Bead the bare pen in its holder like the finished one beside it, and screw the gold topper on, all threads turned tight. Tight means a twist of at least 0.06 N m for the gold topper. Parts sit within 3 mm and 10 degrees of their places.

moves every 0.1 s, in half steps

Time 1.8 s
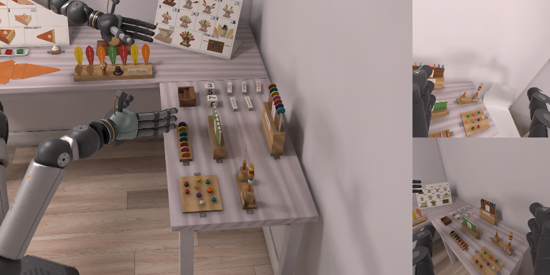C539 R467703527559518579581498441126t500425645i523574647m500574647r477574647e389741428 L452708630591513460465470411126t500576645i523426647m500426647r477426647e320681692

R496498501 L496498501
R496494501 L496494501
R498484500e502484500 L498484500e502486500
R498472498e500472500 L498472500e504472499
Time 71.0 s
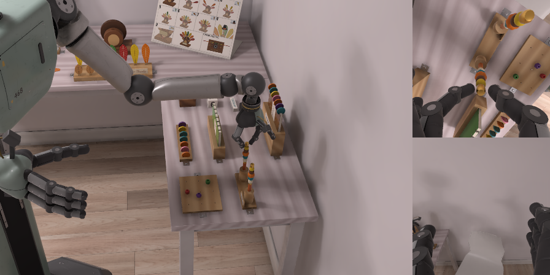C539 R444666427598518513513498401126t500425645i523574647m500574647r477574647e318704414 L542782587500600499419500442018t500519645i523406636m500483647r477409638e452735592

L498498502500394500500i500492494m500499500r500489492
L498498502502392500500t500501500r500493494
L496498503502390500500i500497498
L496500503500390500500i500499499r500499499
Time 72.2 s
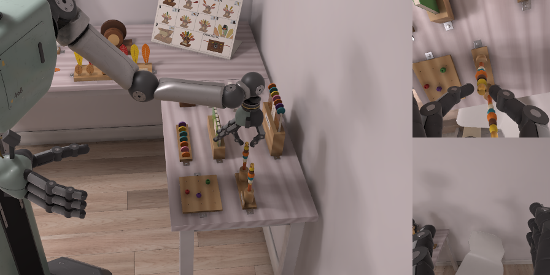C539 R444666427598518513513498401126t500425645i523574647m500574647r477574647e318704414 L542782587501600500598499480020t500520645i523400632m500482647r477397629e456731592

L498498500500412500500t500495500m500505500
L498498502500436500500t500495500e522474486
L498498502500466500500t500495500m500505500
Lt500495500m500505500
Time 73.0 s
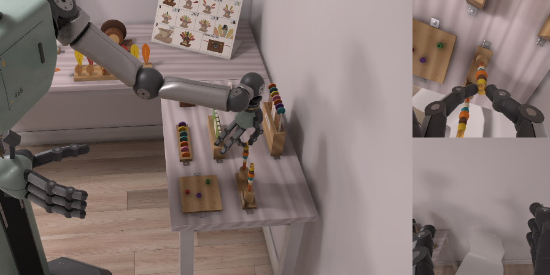C539 R444666427598518513513498401126t500425645i523574647m500574647r477574647e318704414 L542782587501600500592499539008t500514645i523400632m500488646r477400632e460727590

L498498502500520500500i500506505r500506505
L496498503500544500500i500506505m500515494r500506505
L497498505500574500500i500506505r500506505
L496498503500596500500i500507505r500507505
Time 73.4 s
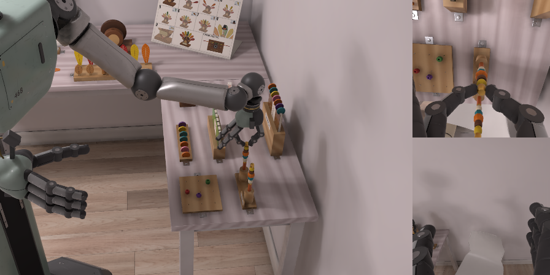C539 R444666427598518513513498401126t500425645i523574647m500574647r477574647e318704414 L542782587501600500600499499008t500514644i523407637m500489646r477407637e458729592

L496498503498606500500
L498498502498606500500
L498498502500608498500i500503502r500504502
L498498502500606498500
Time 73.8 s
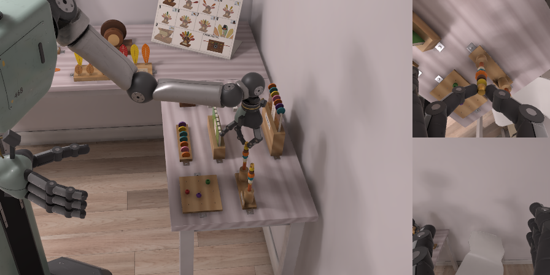C539 R444666427598518513513498401126t500425645i523574647m500574647r477574647e318704414 L542782588501600500569500427008t500514644i523412641m500489646r477413641e454733593

L498498502500606498500i500503502r500504502
L498498502498606498500i500501501r500505503
L498498502498606500500
L498498502500606500500
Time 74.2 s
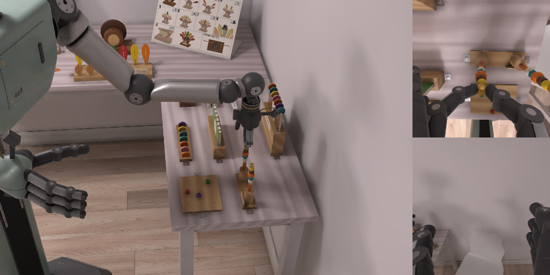C539 R444666427598518513513498401126t500425645i523574647m500574647r477574647e318704414 L542782588500600500495500400008t500514644i523413642m500489646r477418644e452735593

L498498502500608498500i500498499
L498498502500608498500
L498498502500606500500
L498498502498608500500
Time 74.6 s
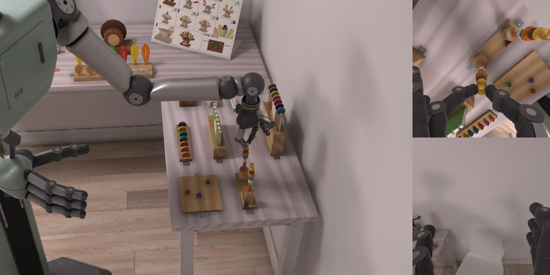C539 R444666427598518513513498401126t500425645i523574647m500574647r477574647e318704414 L542782588501600500432501427008t500514644i523412641m500489646r477419644e451736593

L498498502498610500500
L498498502500608500500
L498498502500606500500
L500498502500608500500
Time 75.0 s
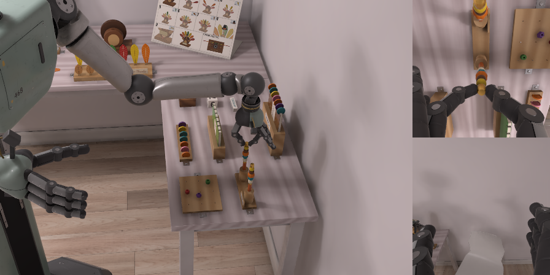C539 R444666427598518513513498401126t500425645i523574647m500574647r477574647e318704414 L542782588501600500400501510008t500514644i523412641m500489646r477419644e452735592

L500498502500608500500
L498498502500604500500t500492497m500512495e523480502
L498498502498586500500t500497499m500505498
L498498502498560500500t500501500i500499500m500499500
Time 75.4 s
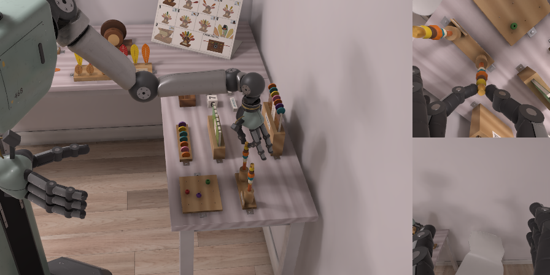C539 R444666427598518513513498401126t500425645i523574647m500574647r477574647e318705414 L542782587501600500430501571009t500514645i523412641m500488646r477419644e456732593

L498498500500514500500
L498500500500468500500t500501500
L496500503500428500500t500501500m500499500
L496498503500402500500t500503500i500501501m500498500
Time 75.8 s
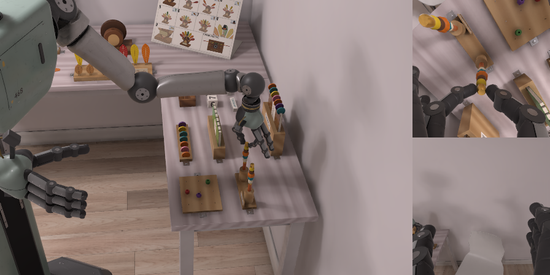C539 R444666427598518513513498401126t500425645i523574647m500574647r477574647e318705414 L542782588501600500411501546012t500516645i523412641m500486647r477419644e455732593

L498498502500392500500t500504500i500502501m500496500
L498498502500390500500t500502500i500501501m500498500
L498498502500388500500i500492495m500498500r500490494
L496500503500390500500i500490493r500484490
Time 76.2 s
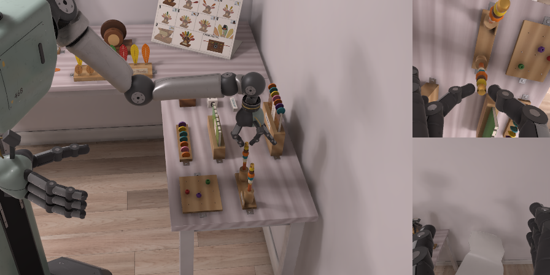C539 R444666427598518513513498401126t500425645i523574647m500574647r477574647e319705414 L542782587500600500406500466017t500519645i523409639m500484647r477414642e452735592

L496500503500390500500t500501500i500490492m500499500r500485490
L498498502500392500500m500499500r500488491
L498498502500392500500i500493494
L498500500500390500500r500495496
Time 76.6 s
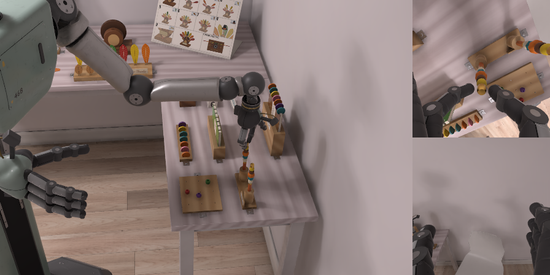C539 R444666427598518513513498401126t500425645i523574647m500574647r477574647e319705414 L542782588501600499461500408019t500519645i523404635m500483647r477400631e451736593

L498500500502388500500i500494495
L498498500502390500500i500494495
L498498502500392500500i500496496r500498498
L498498502500388500500i500496496
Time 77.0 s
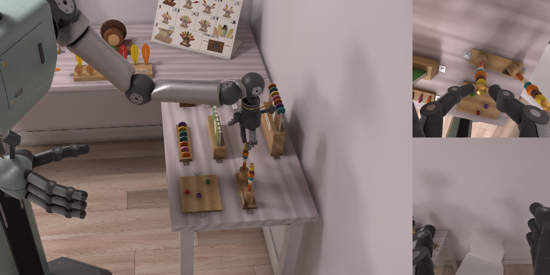C539 R444666427598518513513498401126t500425645i523574647m500574647r477574647e319705414 L542782587501600500542499409019t500519645i523399631m500483647r477399631e453735593

L498498502500388500500i500498498
L498498502500392500500
L498498502500392500500
L498498502500390502500e517480491
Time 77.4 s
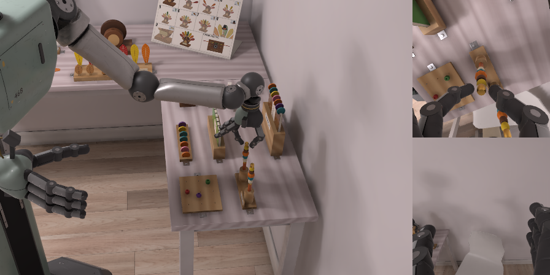C539 R444666427598518513513498401126t500425645i523574647m500574647r477574647e319705414 L542782588501600500595499469019t500519645i523397629m500483647r477399631e456732593

L498498500500388502500
L498498500500392500500t500499500m500501500r500498498
L498500500500412500500t500495500m500505500
L498498502500434500500
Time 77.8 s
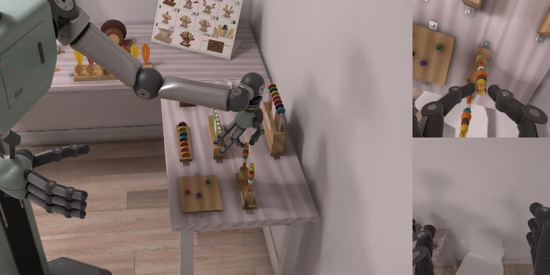C539 R444666427598518513513498401126t500425645i523574647m500574647r477574647e318704414 L542782587501600500592499540015t500517645i523397629m500485647r477400631e459727590

L496498503500466500500t500495500m500505500
Lt500495500m500505500
Lt500499500m500501500
L498498502500500500500t500496498i500501501m500507497r500498498
Lt500492496i500506505m500513494r500501501
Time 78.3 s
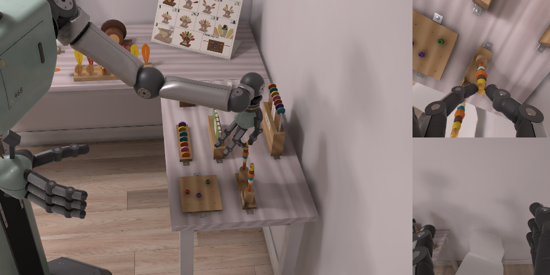C539 R444666427598518513513498401126t500425645i523574647m500574647r477574647e318704414 L542782587501600500587499549010t500515645i523397629m500487647r477400631e460726590

Lt500489495m500517492r500505504
L496498503500516500500t500490496i500506505m500516493r500507505
L496498503500540500500t500490496i500506505r500507505
L497498505500568500500i500506505r500507505
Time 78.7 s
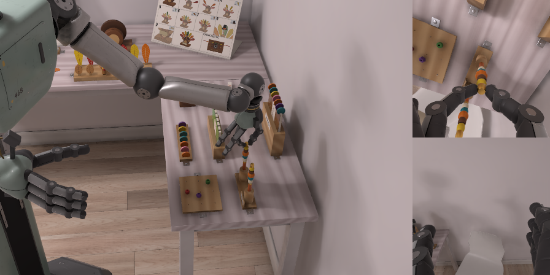C539 R444666427598518513513498401126t500425645i523574647m500574647r477574647e318704414 L542782587501600500593499536008t500514644i523404635m500488646r477407637e460727590

L496498503498594500500i500507505r500507504
L496498503498606500500i500506504r500507504
L496498503500610498500r500506503
L498498502500610498500i500504502r500506503
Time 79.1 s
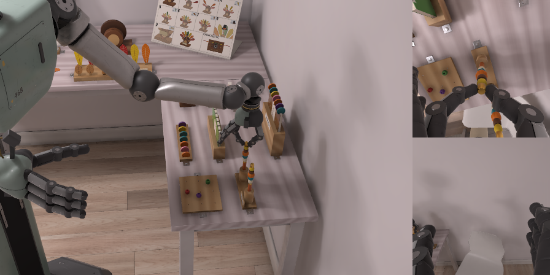C539 R444666427598518513513498401126t500425645i523574647m500574647r477574647e318704414 L542782588501600500593499462007t500514644i523411640m500489646r477415642e456732593

L498498502500610500500i500504502r500506503
L498500502500610500500i500504502r500506503
L499500504498610498500i500505502
L499500504498608498500
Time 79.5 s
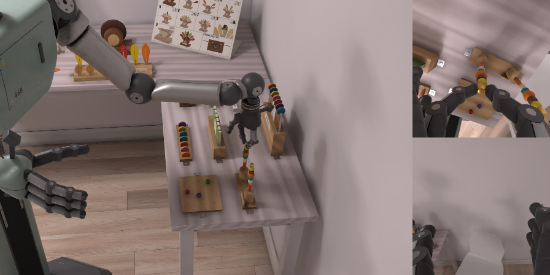C539 R444666427598518513513498401126t500425645i523574647m500574647r477574647e318704414 L542782588501600500535500406007t500514644i523417643m500489646r477421645e453734593

L499498504500610500500i500505502
L498498502500608500500
L498498502500610500500
L498498502498612498500
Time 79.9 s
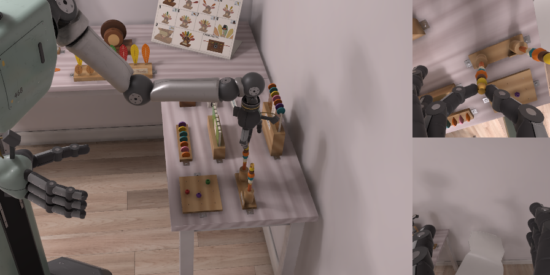C539 R444666427598518513513498401126t500425645i523574647m500574647r477574647e318704414 L542782588501600500455501411007t500514644i523421644m500489646r477422645e451736593

L500500502498610500500
L500500502500610500500
L500498502500612500500
L498498502498608500500
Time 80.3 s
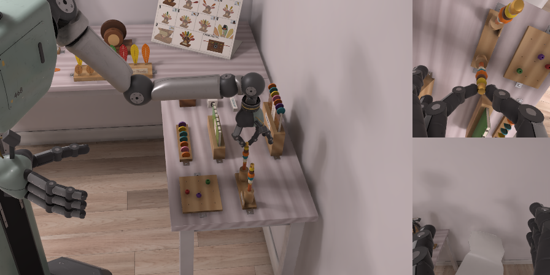C539 R444666427598518513513498401126t500425645i523574647m500574647r477574647e318704414 L542782588501600500404501473007t500514644i523421644m500489646r477422645e452735593

L500498502498610500500
L500498502500608500500
L498498500500608500500t500491496i500501501m500514494e521482504
L498498500500594500500t500496499i500501500m500506498
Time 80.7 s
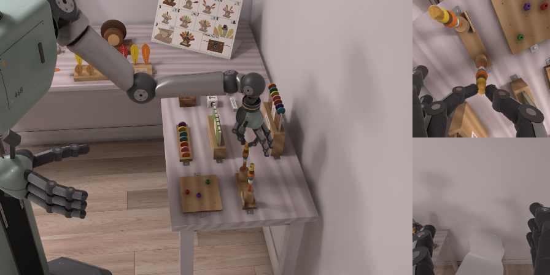C539 R444666427598518513513498401126t500425645i523574647m500574647r477574647e318704414 L542782588501600500415500552007t500514644i523421645m500489646r477422645e455733593

L498498502498570500500t500501500i500500499m500500501
L498498502498526500500i500499500m500499500
L498500502500476500500t500501500i500499500
L496500503500436500500m500499499
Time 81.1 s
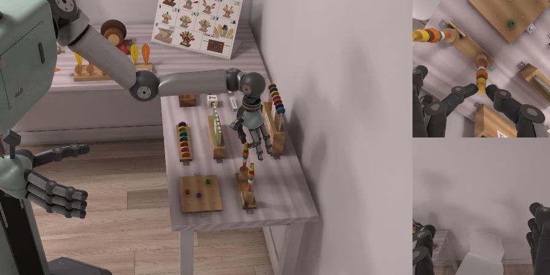C539 R444666427598518513513498401126t500425645i523574647m500574647r477574647e318704414 L542782588501600500428501569011t500516645i523421644m500487647r477422645e456731593

L496500503500406500500t500502500m500498500
L498498500500392500500t500504500m500496500
L496498503500388500500m500497500
L496498503500390500500t500502500i500492496r500492496
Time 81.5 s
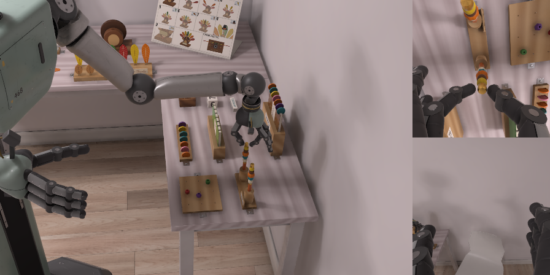C539 R444666427598518513513498401126t500425645i523574647m500574647r477574647e318704414 L542782588500600499400500502017t500518645i523421645m500484647r477422645e453734592

L496500503500390500500i500486492m500499500r500486492
L498500502500392500500i500486492m500499500r500483490
L498498502502392500500i500487491r500487491
L498498500502390500500i500489492r500489492
